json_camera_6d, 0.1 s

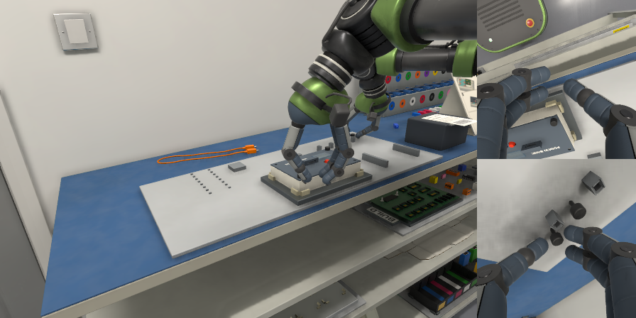R 362 -84 912, -17 68 71, -96 -28 4, 16, tips 0 -17 146, 12 16 147, -12 16 147. L 129 23 480, 7 93 36, -100 7 0, 14, tips 0 16 145, 12 -15 147, -12 -15 146. Base. Camera 308, -7 -93 -36
{"right": {"position": [0.362, -0.084, 0.912], "rotation": [-0.221, 0.679, -0.700, -0.961, -0.276, 0.036], "gripper": 0.016, "thumb": [0.000, -0.017, 0.146], "index": [0.012, 0.016, 0.147], "middle": [-0.012, 0.016, 0.147]}, "left": {"position": [0.129, 0.023, 0.480], "rotation": [0.024, 0.357, -0.934, -0.998, 0.070, 0.001], "gripper": 0.014, "thumb": [0.000, 0.016, 0.145], "index": [0.012, -0.015, 0.147], "middle": [-0.012, -0.015, 0.146]}, "base": [0.000, 0.000, 0.000]}

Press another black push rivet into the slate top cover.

{"right": {"position": [0.362, -0.083, 0.912], "rotation": [-0.221, 0.679, -0.700, -0.961, -0.275, 0.036], "gripper": 0.014, "thumb": [0.000, -0.015, 0.146], "index": [0.012, 0.014, 0.147], "middle": [-0.012, 0.014, 0.147]}, "left": {"position": [0.129, 0.023, 0.480], "rotation": [0.024, 0.358, -0.934, -0.998, 0.069, 0.001], "gripper": 0.014, "thumb": [0.000, 0.016, 0.146], "index": [0.012, -0.015, 0.147], "middle": [-0.012, -0.016, 0.147]}, "base": [0.000, 0.000, 0.000]}
